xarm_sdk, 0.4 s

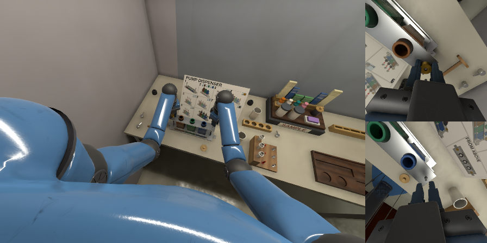R 562 -31 974, 0 0 -100, 86 -51 0, 14. L 562 241 935, 0 0 -100, -56 83 0, 24. Base. Head 18 58. Camera 95 21 1688, 50 16 -85, 31 -95 0
right.set_servo_cartesian([562.4, -30.7, 974.1, 179.9, -0.1, 59.4])
right.set_gripper_position(129)
left.set_servo_cartesian([562.5, 241.1, 935.4, 180.0, -0.3, -146.0])
left.set_gripper_position(215)
base.move(0.0, 0.0, 0.0)
head.move(17.9, 58.3)

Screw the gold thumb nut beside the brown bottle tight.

right.set_servo_cartesian([562.8, -30.5, 973.8, 179.9, -0.1, 59.4])
left.set_servo_cartesian([563.0, 241.4, 935.0, 180.2, 0.1, -153.6])
left.set_gripper_position(130)
base.move(-0.1, 0.2, 0.0)
